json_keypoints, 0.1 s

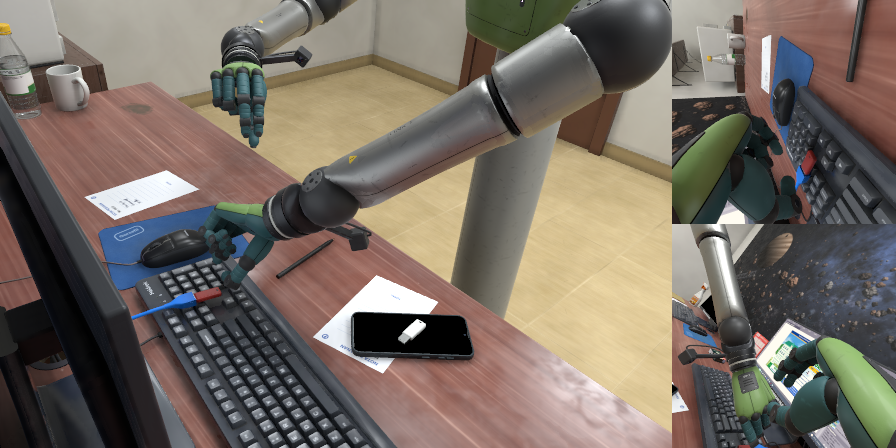R 583 92 219, 19 70 -69, 20 66 73, 25, tips 15 27 124, 24 67 126, 6 67 126, -10 40 66, -21 39 59. L 674 205 67, 69 6 -72, -7 100 2, 16, tips 17 -25 106, 17 -68 107, 6 -44 74, -10 -40 66, -22 -40 59. Camera 761 808 558, -33 -76 -56, -92 38 4
{"right": {"points": [560.0, 8.2, 301.1, 578.1, 77.5, 202.2, 587.0, 107.3, 235.1], "thumb": [15.3, 26.6, 124.5], "index": [23.6, 66.5, 125.5], "middle": [6.2, 67.2, 125.6], "ring": [-9.5, 40.2, 65.8], "little": [-21.2, 39.3, 59.4]}, "left": {"points": [591.4, 197.4, 153.7, 673.1, 222.7, 67.6, 675.5, 187.1, 66.8], "thumb": [17.1, -25.3, 106.5], "index": [17.1, -68.3, 107.5], "middle": [6.2, -43.7, 74.0], "ring": [-9.8, -39.9, 65.8], "little": [-21.5, -39.5, 59.2]}}

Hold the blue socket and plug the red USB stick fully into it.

{"right": {"points": [559.7, 8.5, 301.2, 577.9, 77.7, 202.2, 586.7, 107.6, 235.2], "thumb": [15.2, 26.7, 124.5], "index": [24.1, 66.9, 125.6], "ring": [-9.6, 39.4, 65.2], "little": [-21.1, 39.4, 59.4]}, "left": {"points": [557.1, 216.2, 179.1, 638.6, 241.4, 92.8, 641.0, 205.5, 92.1], "thumb": [17.1, -25.4, 106.4], "index": [16.9, -68.2, 107.4], "middle": [6.2, -43.7, 73.6], "ring": [-9.8, -39.8, 65.8], "little": [-21.3, -39.6, 59.3]}}
